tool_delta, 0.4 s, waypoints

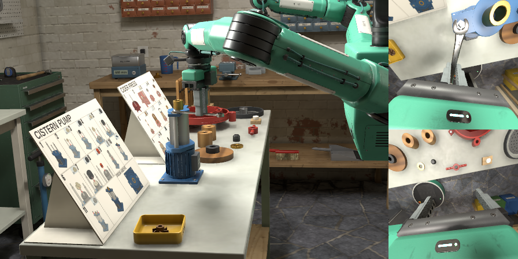R 251 200 2113, 0 100 0, 18 0 98, 110. L 8 292 1493, 1 100 2, 54 -2 84, 12. Base. Camera 521, -1 23 97, 100 4 0

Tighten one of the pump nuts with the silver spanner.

R501499500500500500500 L521440498503500566488 B500500500
